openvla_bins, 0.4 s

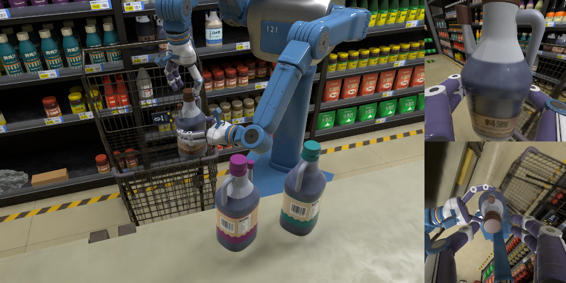R -75 -154 950, 8 73 68, -74 -41 53, 54, tips 0 -36 145, 12 35 146, -12 35 146. L -67 -45 1030, -81 -17 57, 57 -50 65, 81, tips 0 51 145, 12 -46 146, -12 -47 147. Camera 1499, -3 -81 -59

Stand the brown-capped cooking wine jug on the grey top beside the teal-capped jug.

92 89 147 128 128 128 109 128 128 128 128 128 128 128 128 128 145 135 112 123 122 127 133 128 128 128 128 128 128 128 128 128
